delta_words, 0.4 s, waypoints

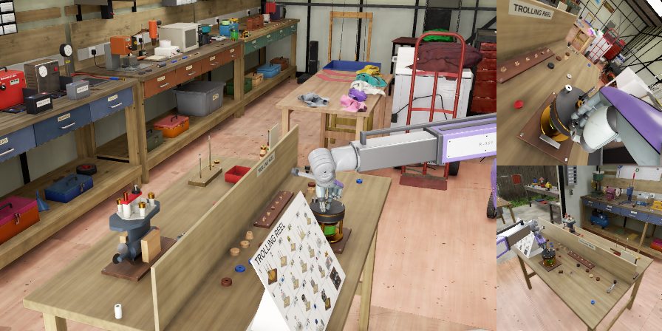R 248 762 1594, 0 100 0, 41 -1 91, 9, tips 13 35 121, 24 60 122, 5 58 121, -8 29 64, -17 31 56. Base. Camera 907, 0 36 93, 100 0 0

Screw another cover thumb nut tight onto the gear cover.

R away 1 ccw 12 open 2t500498500i500501500m500501500r499500500l501500501 B500500500
